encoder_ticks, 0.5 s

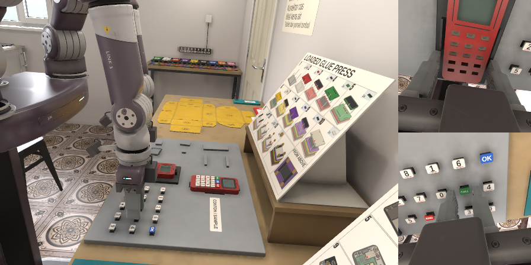R joints 3 29 31 109 0 10 -3, 376 -208 885, 0 0 -100, 0 -100 0, 24. L joints -36 32 31 102 1 14 34, 341 -15 883, 0 -1 -100, -1 -100 1, 68. Torso joints 760. Base. Camera 502 -679 1274, 0 92 -39, 100 3 7
2087,2382,2402,3292,2045,2162,2015,24,1640,2408,2403,3211,2061,2211,2435,68,760,0,0,2048

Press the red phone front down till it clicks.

2086,2383,2402,3291,2045,2163,2015,24,1662,2416,2380,3183,2059,2255,2415,28,760,0,0,2048
